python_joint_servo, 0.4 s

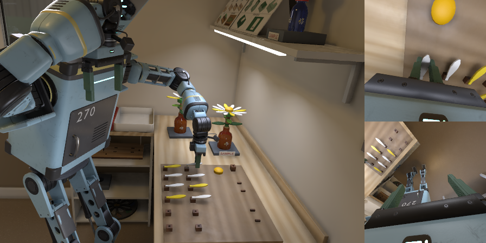R joints 129 46 -65 118 128 -116 85, 303 -206 519, 0 0 -100, 0 -100 0, 110. L joints 87 61 -105 103 74 -64 74, 411 352 46, -1 0 -100, 46 -89 -1, 19. Torso joints 484. Base. Camera 760 -807 733, -33 87 -36, 92 38 7
right.servo_j([2.244, 0.800, -1.134, 2.068, 2.226, -2.021, 1.490])
right.gripper.move(0.110)
left.servo_j([1.525, 1.062, -1.824, 1.790, 1.284, -1.109, 1.298])
left.gripper.move(0.019)
torso.move(0.484)
base.move(0.000, 0.000, 0.000)

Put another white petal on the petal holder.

right.servo_j([2.245, 0.799, -1.134, 2.069, 2.227, -2.020, 1.491])
left.servo_j([1.638, 1.260, -1.773, 1.997, 1.347, -1.257, 1.020])
left.gripper.move(0.009)
